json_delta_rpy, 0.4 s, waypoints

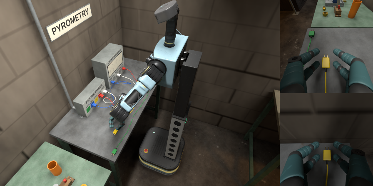R 284 -489 911, 0 -79 -61, -100 0 0, 33, tips 19 -24 131, 19 24 131, -19 25 131, -19 -25 131. L 291 365 910, 1 79 -61, 100 -1 0, 32, tips 19 24 131, 19 -24 131, -19 -25 131, -19 25 131. Base. Camera -180 979 1988, 29 -65 -70, -92 -40 -1

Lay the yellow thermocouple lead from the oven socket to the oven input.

{"right": {"position": {"x": -1.8, "y": -0.9, "z": -30.6}, "rotation": {"roll": 0.7, "pitch": -0.2, "yaw": 0.0}, "index": {"index_x": 0.0, "index_y": 0.1, "index_z": -0.1}, "middle": {"middle_x": 0.0, "middle_y": 0.2, "middle_z": 0.0}, "ring": {"ring_x": 0.0, "ring_y": -0.2, "ring_z": 0.0}}, "left": {"position": {"x": -0.4, "y": -1.4, "z": -29.1}, "rotation": {"roll": -0.1, "pitch": 0.5, "yaw": -0.7}, "index": {"index_x": 0.0, "index_y": -0.1, "index_z": -0.1}, "middle": {"middle_x": 0.0, "middle_y": 0.2, "middle_z": 0.0}, "ring": {"ring_x": 0.0, "ring_y": 0.1, "ring_z": 0.1}}, "base": {"forward": -0.2, "left": 0.0, "turn_left": 0.0}}
